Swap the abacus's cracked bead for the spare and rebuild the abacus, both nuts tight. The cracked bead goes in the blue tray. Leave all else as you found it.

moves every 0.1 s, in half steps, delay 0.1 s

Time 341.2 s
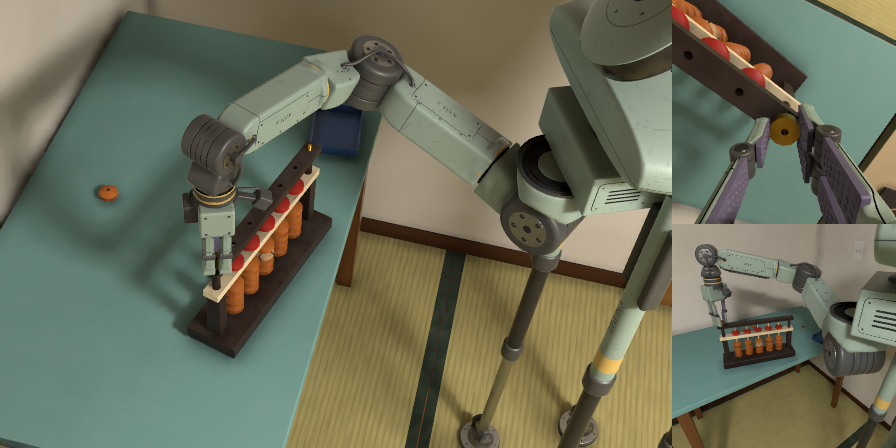C549 R474833521500600500537500407025e531793588

R500500498500438500500
R500500498500478500500
hold
hold
R500500498500546500510
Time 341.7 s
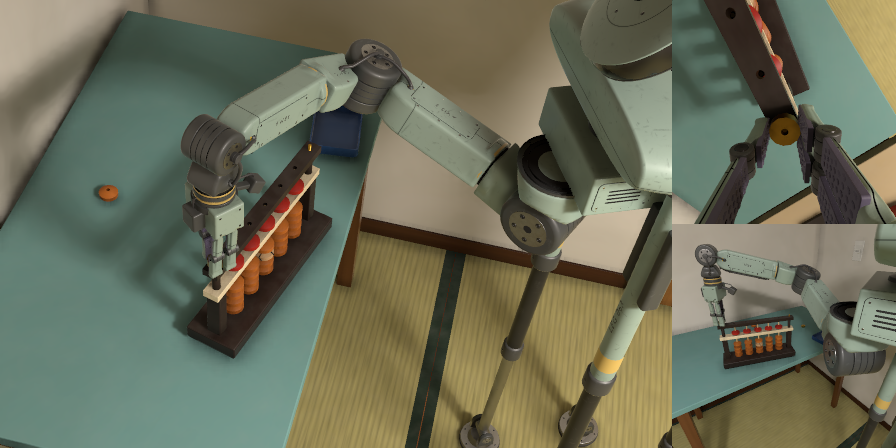C549 R474833521500600500561500421025e531795588

R500500498500592500500
R500500498500608500500
R500500502500610500500
R500500502500610500500e513472502
R500498502500612500500
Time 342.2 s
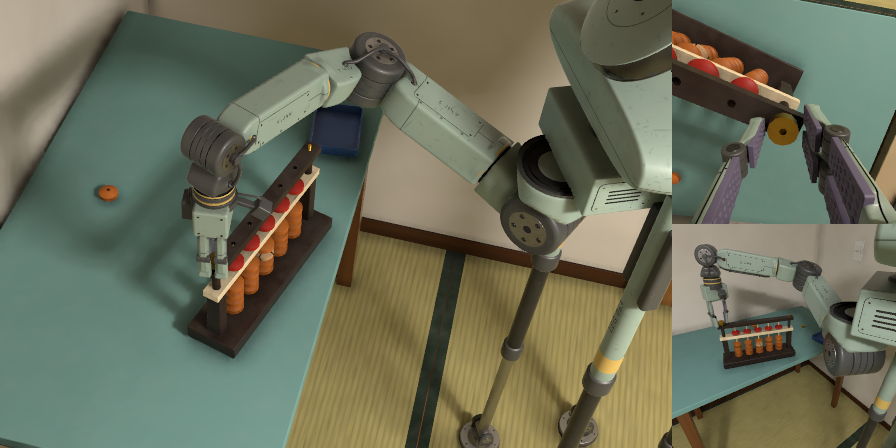C549 R474833521500600500471500404035e533789587

R500498500500608500500
R500500500500608500500
R500500500498608500500e506488501
R500500500498612500500e502498502
R500500500500608500500
